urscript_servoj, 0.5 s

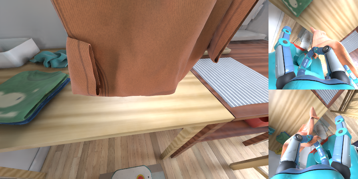R joints 112 63 -62 113 126 -104 -92, 328 -172 424, 0 -1 -100, -99 10 0, 1, tips 0 -9 121, 75 0 122, 0 5 119, -75 0 122. L joints 119 45 -64 100 -55 104 80, 334 72 441, -1 0 -100, 99 -15 -1, 0, tips 0 4 120, 76 0 122, 0 -5 118, -78 0 121. Torso joints 399. Base. Head -8 45. Camera 158 -11 253, 70 -10 -71, -14 -99 0
servoj([1.9601, 1.0975, -1.0740, 1.9758, 2.2059, -1.8215, -1.5985]) # right
rq_move(253) # right
set_thumb([0.000, -0.009, 0.121]) # right
set_index([0.075, 0.000, 0.122]) # right
set_middle([0.000, 0.005, 0.119]) # right
set_ring([-0.075, 0.000, 0.122]) # right
servoj([2.0710, 0.7849, -1.1136, 1.7377, -0.9550, 1.8088, 1.3920]) # left
rq_move(255) # left
set_thumb([0.000, 0.004, 0.120]) # left
set_index([0.076, 0.000, 0.122]) # left
set_middle([0.000, -0.005, 0.118]) # left
set_ring([-0.078, 0.000, 0.121]) # left
set_torso([0.399])
set_base([0.000, 0.000, 0.0000])
set_head([-0.1403, 0.7846])

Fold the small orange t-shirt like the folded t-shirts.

servoj([1.9396, 1.1147, -1.0632, 2.0514, 2.2188, -1.7874, -1.5654]) # right
rq_move(255) # right
set_thumb([0.000, 0.001, 0.115]) # right
set_middle([0.000, -0.008, 0.110]) # right
servoj([2.0728, 0.8010, -1.1064, 1.7997, -0.9350, 1.7855, 1.4467]) # left
set_thumb([0.000, -0.018, 0.100]) # left
set_middle([0.000, 0.024, 0.090]) # left
set_head([-0.1425, 0.7834])
